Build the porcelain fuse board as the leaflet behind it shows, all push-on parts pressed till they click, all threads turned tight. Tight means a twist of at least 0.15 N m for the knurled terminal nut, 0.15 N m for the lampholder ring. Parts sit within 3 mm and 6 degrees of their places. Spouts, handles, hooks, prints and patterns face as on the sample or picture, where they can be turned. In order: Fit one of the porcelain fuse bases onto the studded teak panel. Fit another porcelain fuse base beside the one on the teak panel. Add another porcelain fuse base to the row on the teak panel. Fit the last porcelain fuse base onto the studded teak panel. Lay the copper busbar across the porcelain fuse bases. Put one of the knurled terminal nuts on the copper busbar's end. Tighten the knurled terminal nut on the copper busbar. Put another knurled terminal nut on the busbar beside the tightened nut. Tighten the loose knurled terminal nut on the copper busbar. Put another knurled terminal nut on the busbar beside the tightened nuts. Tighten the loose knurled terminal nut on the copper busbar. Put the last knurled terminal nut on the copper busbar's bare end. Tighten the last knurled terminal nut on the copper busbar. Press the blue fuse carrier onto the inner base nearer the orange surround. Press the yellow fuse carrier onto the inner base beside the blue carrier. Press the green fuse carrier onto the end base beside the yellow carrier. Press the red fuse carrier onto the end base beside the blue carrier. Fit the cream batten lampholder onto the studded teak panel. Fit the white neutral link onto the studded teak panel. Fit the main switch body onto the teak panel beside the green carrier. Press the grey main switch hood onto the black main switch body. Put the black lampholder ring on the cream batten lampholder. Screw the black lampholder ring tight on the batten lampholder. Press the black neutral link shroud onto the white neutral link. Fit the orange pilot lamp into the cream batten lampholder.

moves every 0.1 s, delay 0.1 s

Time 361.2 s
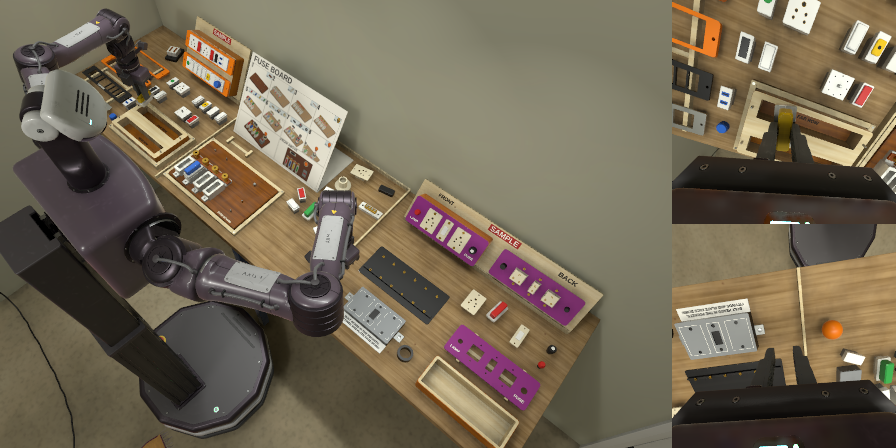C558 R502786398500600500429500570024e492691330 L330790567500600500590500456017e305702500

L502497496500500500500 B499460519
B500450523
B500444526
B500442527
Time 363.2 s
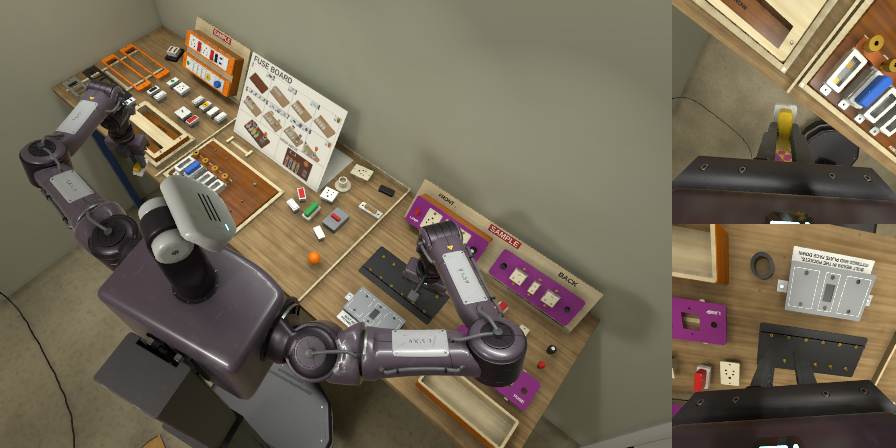C558 R560787376499600500411499546024e569691308 L345789486500600500599500484017e340702415

B498488507
hold
hold
hold
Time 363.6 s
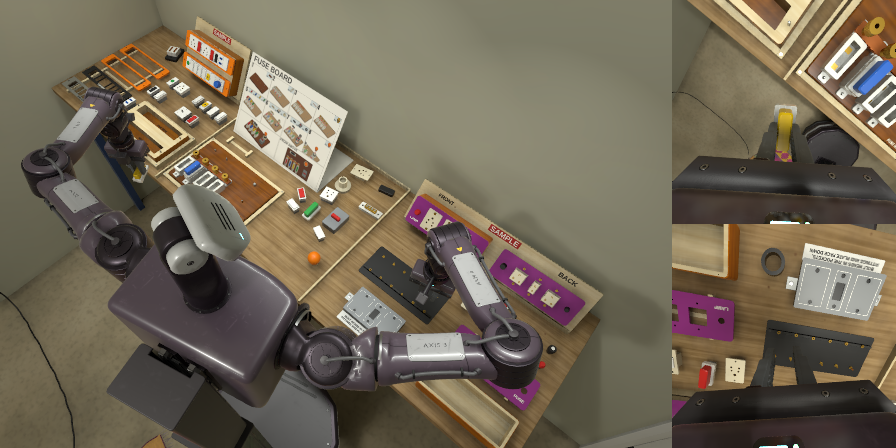C558 R561787376500600500411500545024e571691308 L345789483500600500599500486017e341702412

hold
hold
hold
hold
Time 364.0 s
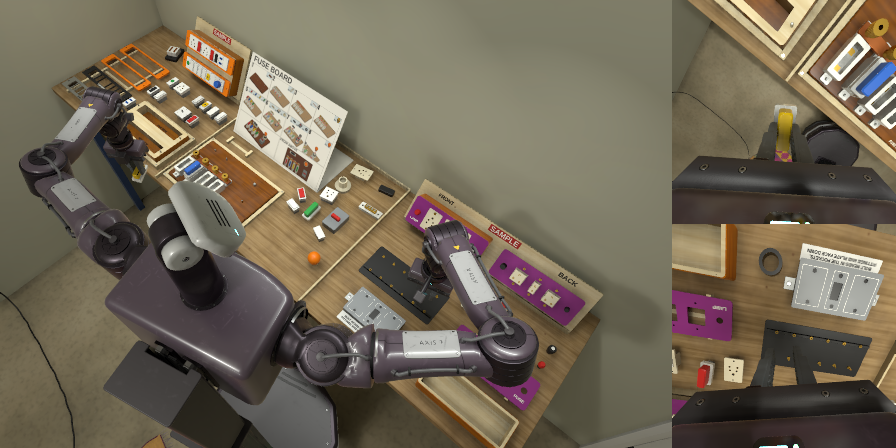C558 R561787376500600500411500545024e571691308 L345789483500600500599500486017e341702412

hold
hold
L515499502500506500500
L532498504500512500500
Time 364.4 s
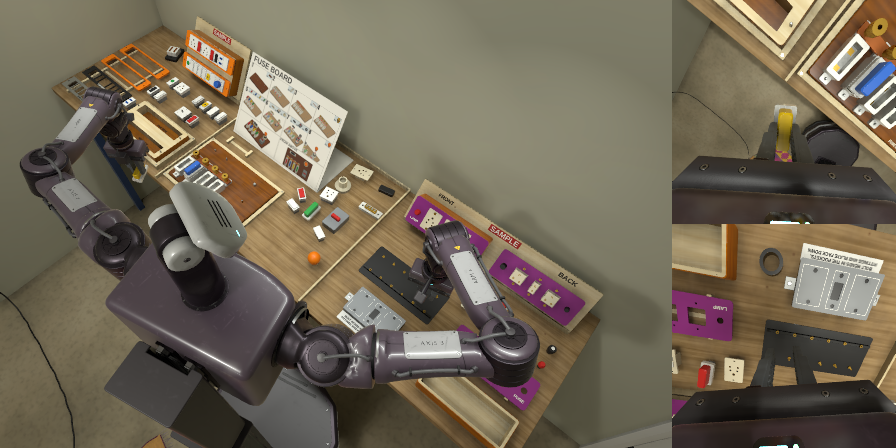C558 R560787376500600500411500545024e571691308 L347789484500600500598500482017e342702412

L548498507500518500500
L557498509500521500500
L560499510500522500500
L559500509500523500500e529494523
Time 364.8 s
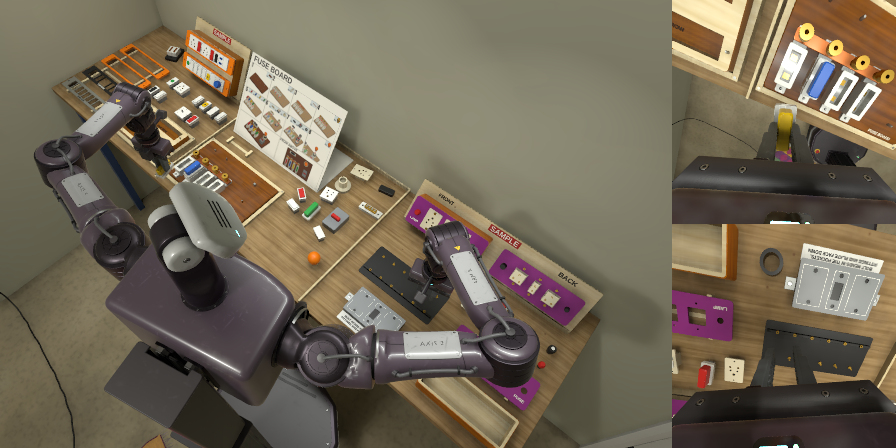C558 R561787376500600500411500545024e571691308 L370789488500600500589500454017e350701420

L552505508500520500500e530492522
L542509507501516500500e529500518
L526516504501510499500e520506512
L511519501500505499500
